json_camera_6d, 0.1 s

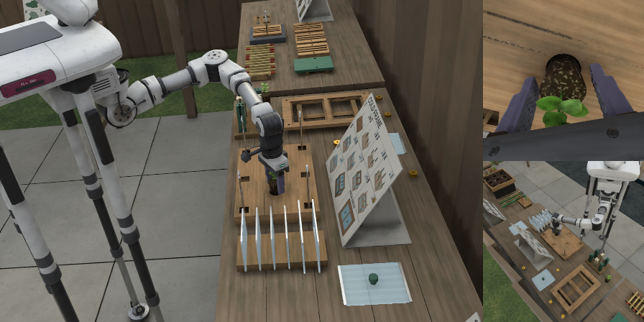R 108 75 1627, 12 82 56, -47 -45 76, 56. Base. Camera 1058, -11 -82 -56
{"arm": {"position": [0.108, 0.075, 1.627], "rotation": [-0.874, 0.356, -0.329, -0.469, -0.450, 0.760], "gripper": 0.056}, "base": [0.000, 0.000, 0.000]}

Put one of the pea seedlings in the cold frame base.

{"arm": {"position": [0.108, 0.075, 1.627], "rotation": [-0.874, 0.356, -0.330, -0.469, -0.448, 0.761], "gripper": 0.070}, "base": [0.000, 0.000, 0.000]}
